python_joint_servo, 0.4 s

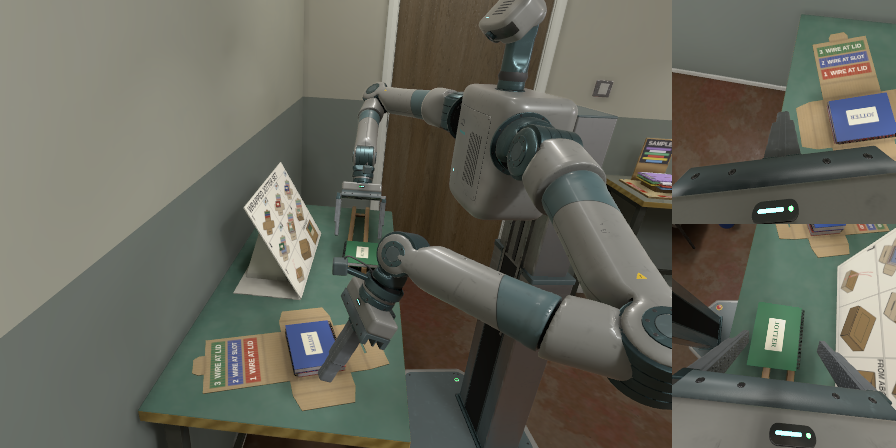R joints 90 68 -129 141 59 -35 -2, 360 -198 85, 8 52 -85, 99 -16 0, 128. L joints 8 74 -20 133 -132 78 58, 492 446 124, 45 7 -89, 17 -99 0, 0. Torso joints 780. Base. Camera 540 1001 670, -8 -91 -42, -100 6 5
right.servo_j([1.567, 1.183, -2.244, 2.457, 1.031, -0.604, -0.031])
right.gripper.move(0.128)
left.servo_j([0.137, 1.287, -0.342, 2.317, -2.305, 1.356, 1.008])
left.gripper.move(0.000)
torso.move(0.780)
base.move(0.000, 0.000, 0.000)

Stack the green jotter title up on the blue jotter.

right.servo_j([1.426, 1.210, -2.189, 2.431, 0.952, -0.591, -0.051])
left.servo_j([0.140, 1.288, -0.341, 2.318, -2.302, 1.358, 1.008])
torso.move(0.778)
